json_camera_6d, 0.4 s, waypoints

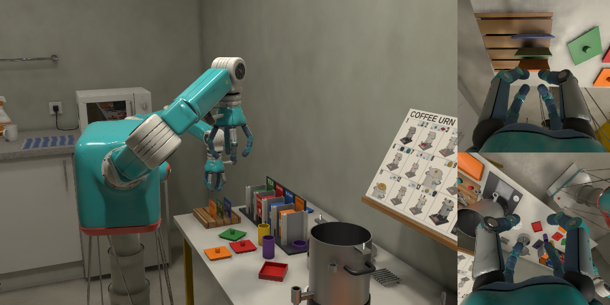R 5 2 1256, 3 97 24, -17 -23 96, 60, tips 0 -37 123, 36 0 123, 0 36 123, -36 0 123. L -59 148 2004, -1 97 24, 92 10 -39, 24, tips 0 19 123, 18 0 123, 0 -19 123, -18 0 123. Base. Camera 784, -2 -97 -24
{"right": {"position": [0.005, 0.002, 1.256], "rotation": [-0.985, 0.066, -0.160, -0.172, -0.235, 0.957], "gripper": 0.060, "thumb": [0.000, -0.037, 0.123], "index": [0.036, 0.000, 0.123], "middle": [0.000, 0.036, 0.123], "ring": [-0.036, 0.000, 0.123]}, "left": {"position": [-0.059, 0.148, 2.004], "rotation": [0.401, -0.219, 0.890, 0.916, 0.102, -0.388], "gripper": 0.024, "thumb": [0.000, 0.019, 0.123], "index": [0.018, 0.000, 0.123], "middle": [0.000, -0.019, 0.123], "ring": [-0.018, 0.000, 0.123]}, "base": [0.000, 0.000, 0.000]}

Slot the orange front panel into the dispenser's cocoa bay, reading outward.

{"right": {"position": [0.005, 0.002, 1.256], "rotation": [-0.985, 0.067, -0.160, -0.172, -0.235, 0.957], "gripper": 0.060, "thumb": [0.000, -0.037, 0.124], "index": [0.037, 0.000, 0.123], "middle": [0.000, 0.037, 0.123], "ring": [-0.036, 0.000, 0.123]}, "left": {"position": [-0.069, 0.150, 2.007], "rotation": [0.393, -0.212, 0.895, 0.919, 0.099, -0.380], "gripper": 0.025, "thumb": [0.000, 0.018, 0.123], "index": [0.018, 0.000, 0.124], "middle": [0.000, -0.019, 0.123], "ring": [-0.018, 0.000, 0.123]}, "base": [0.000, 0.000, 0.000]}
